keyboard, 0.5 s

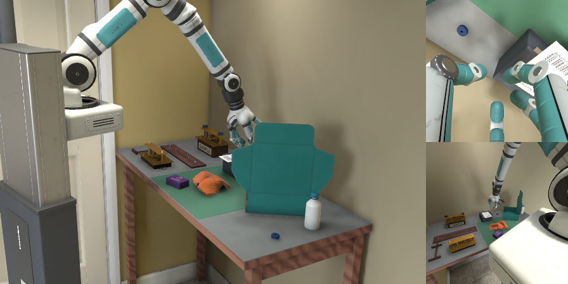R 146 504 1674, 32 93 15, -20 -9 98, 39, tips 0 -32 145, 24 -8 145, 15 20 145, -15 20 145, -77 -25 148. Camera 663, 1 29 96, 100 -2 0

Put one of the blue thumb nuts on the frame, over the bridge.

> d79 f13 s40 k10 q15 j13 z5 index 4 -1 2 middle 3 4 2 ring -2 4 2 little 10 3 -1
